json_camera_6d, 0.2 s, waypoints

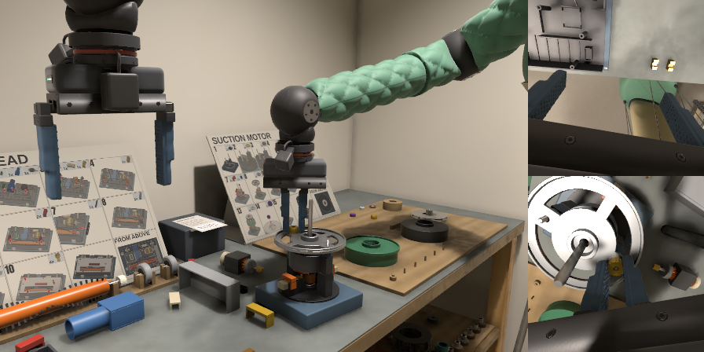R 55 90 841, 0 98 19, -100 -1 4, 17. L -165 4 498, -1 98 18, 79 -11 61, 110. Base. Camera 1204, 1 -98 -18
{"right": {"position": [0.055, 0.090, 0.841], "rotation": [-0.042, 0.185, -0.982, -0.999, -0.008, 0.041], "gripper": 0.017}, "left": {"position": [-0.165, 0.004, 0.498], "rotation": [-0.618, -0.149, 0.772, 0.786, -0.107, 0.609], "gripper": 0.110}, "base": [0.000, 0.000, 0.000]}

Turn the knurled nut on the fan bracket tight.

{"right": {"position": [0.056, 0.089, 0.842], "rotation": [-0.491, 0.158, -0.857, -0.871, -0.088, 0.483], "gripper": 0.000}, "left": {"position": [-0.165, 0.005, 0.498], "rotation": [-0.618, -0.149, 0.772, 0.786, -0.107, 0.609], "gripper": 0.110}, "base": [0.000, 0.000, 0.000]}
